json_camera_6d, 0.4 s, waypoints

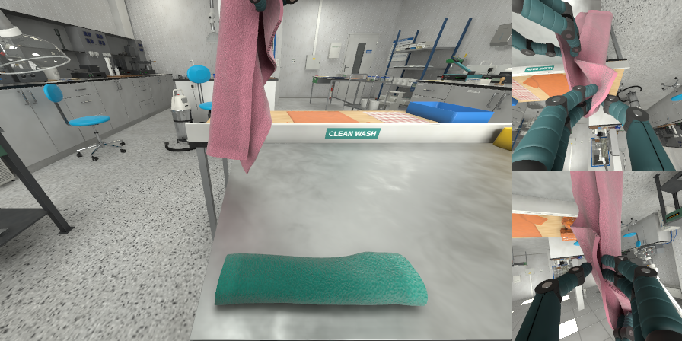R 23 -244 246, -41 -5 91, -91 12 -40, 12, tips 0 -15 145, 12 14 146, -12 14 147. L -32 -341 207, -2 42 91, -99 -11 3, 0, tips 0 8 147, 12 -6 147, -12 -6 148. Base. Head 0 30. Camera 1065, 0 -87 -50
{"right": {"position": [0.023, -0.244, 0.246], "rotation": [0.085, 0.992, 0.095, -0.907, 0.116, -0.405], "gripper": 0.012, "thumb": [0.000, -0.015, 0.145], "index": [0.012, 0.014, 0.146], "middle": [-0.012, 0.014, 0.147]}, "left": {"position": [-0.032, -0.341, 0.207], "rotation": [-0.118, 0.901, -0.417, -0.993, -0.114, 0.034], "gripper": 0.000, "thumb": [0.000, 0.008, 0.147], "index": [0.012, -0.006, 0.147], "middle": [-0.012, -0.006, 0.148]}, "base": [0.000, 0.000, 0.000], "head": [0.000, 0.524]}

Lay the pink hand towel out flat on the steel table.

{"right": {"position": [0.018, -0.243, 0.244], "rotation": [0.071, 0.993, 0.092, -0.920, 0.101, -0.379], "gripper": 0.000, "thumb": [0.000, -0.007, 0.145], "index": [0.012, 0.007, 0.147], "middle": [-0.012, 0.007, 0.147]}, "left": {"position": [-0.032, -0.341, 0.207], "rotation": [-0.118, 0.901, -0.417, -0.993, -0.114, 0.034], "gripper": 0.000, "thumb": [0.000, -0.004, 0.142], "index": [0.012, 0.001, 0.144], "middle": [-0.012, 0.005, 0.144]}, "base": [0.000, 0.000, 0.000], "head": [0.000, 0.525]}
